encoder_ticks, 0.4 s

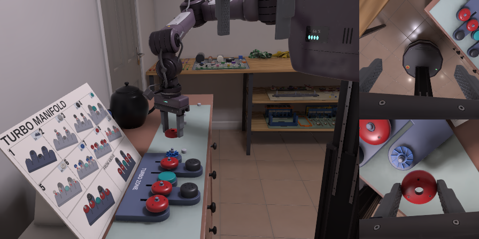R joints 84 76 -100 113 -76 -8 112, 390 -349 93, 0 0 -100, 25 -97 1, 53. L joints 147 9 -130 82 -75 59 150, 505 86 436, 0 0 -100, 0 -100 0, 110. Torso joints 873. Camera 861 425 475, -51 -79 -35, -83 56 -5
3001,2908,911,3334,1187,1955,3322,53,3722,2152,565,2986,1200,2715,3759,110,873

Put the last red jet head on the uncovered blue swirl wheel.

2969,2808,896,3275,1229,1937,3359,47,3724,2152,567,2988,1199,2715,3760,110,873
